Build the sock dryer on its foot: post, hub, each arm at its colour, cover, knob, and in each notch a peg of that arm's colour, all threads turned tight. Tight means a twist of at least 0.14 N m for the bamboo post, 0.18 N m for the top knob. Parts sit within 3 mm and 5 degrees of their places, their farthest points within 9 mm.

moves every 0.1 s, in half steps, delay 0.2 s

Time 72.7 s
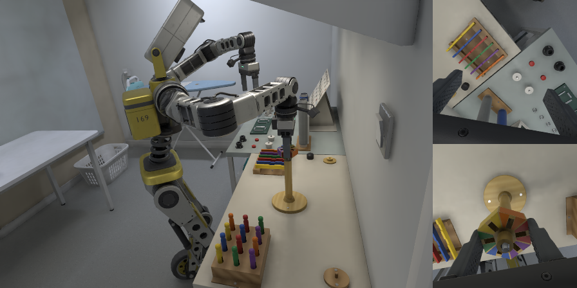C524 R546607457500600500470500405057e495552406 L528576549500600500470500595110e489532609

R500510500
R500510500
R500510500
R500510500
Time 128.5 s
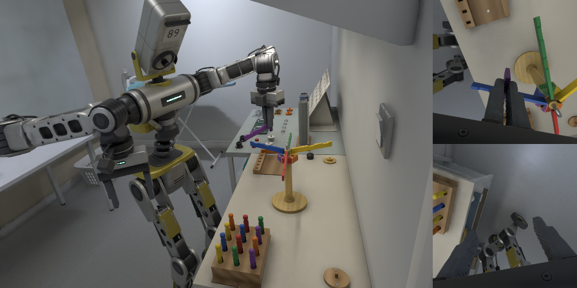C524 R438593390500600499403500475074e369548406 L536592477499600500555501417005e549542548

L503518404499542498500
L504524434499522498500
L507526462
L511530485
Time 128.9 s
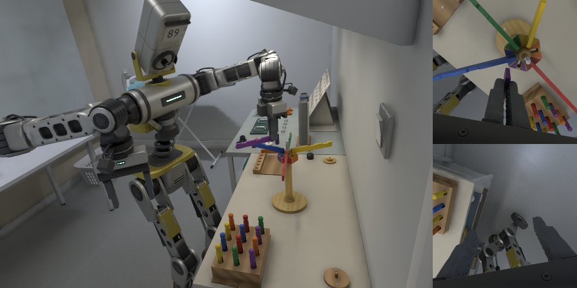C524 R438593390500600499403500475074e369548406 L536595457499600500522501403005e545544528

L510528497
L506518500
hold
hold
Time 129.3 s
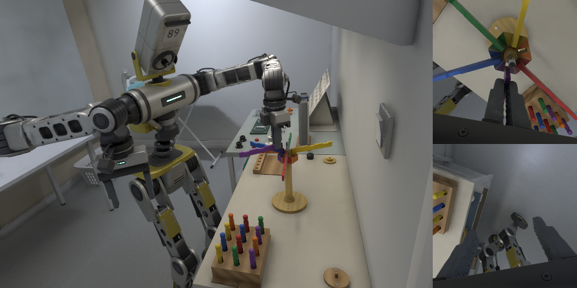C524 R439593390500600499403500475074e369548407 L538601455500600500522500402005e545547527

L501500502
L504504502500502500500
L504508502
L504510502
L501510502
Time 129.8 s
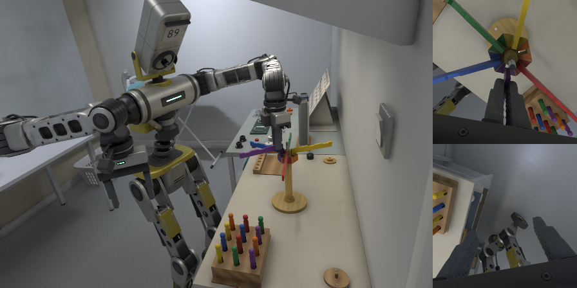C524 R438593390500600499403500475074e369548407 L538601455500600500521500402005e545548527

L500510500
L500512500
L500512500
L500512500
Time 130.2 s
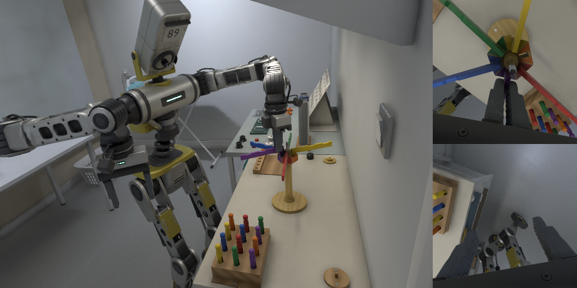C524 R438593390500600499403500475074e369548407 L538603455500600500521500402005e545549527

L500510500
L500510500
L500510500
L500510500
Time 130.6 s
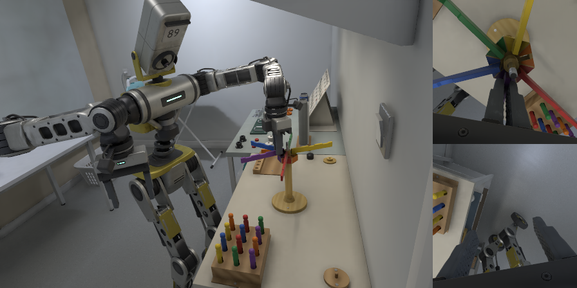C524 R438593390500600499403500475074e369548407 L538606455500600500521500402005e545550527

L500506500
hold
hold
L500502500500500500510
